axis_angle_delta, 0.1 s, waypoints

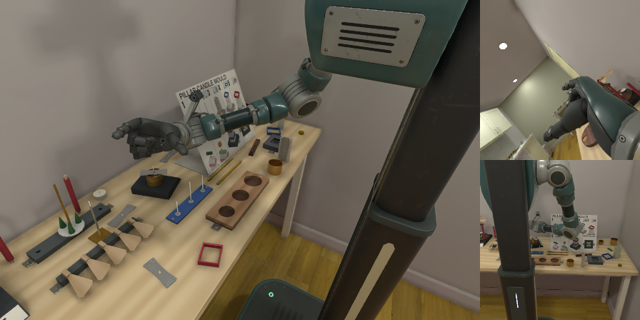R 332 179 281, -70 69 18, 70 62 35, 71, tips 15 -12 123, 15 104 124, 6 43 75, -10 40 66, -21 39 59. Base. Camera 0 478 530, 38 -75 -55, -87 -48 5

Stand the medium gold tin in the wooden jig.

position: -0.2 -0.5 -0.2; rotation: -0.72 -0.70 0.01 0.1; gripper: 6.3; thumb: 0.0 0.6 0.2; index: 0.0 -1.1 0.2; middle: 0.0 0.1 0.0; ring: 0.0 0.0 0.0; little: 0.0 0.0 0.0
